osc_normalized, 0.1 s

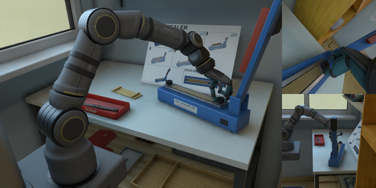R 481 -290 86, 0 0 -100, 8 -100 0, 11, tips 10 23 104, 14 56 105, 6 38 53. Base. Camera -280 -479 484, 75 50 -43, 53 -85 -7

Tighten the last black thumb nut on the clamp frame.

[0.005, 0.006, 0.004, 0.000, 0.000, 0.000, 1.00, -0.024, -0.038, 0.006, 0.000, 0.038, 0.006, 0.000, 0.000, 0.000, 0.000, 0.000, 0.000]
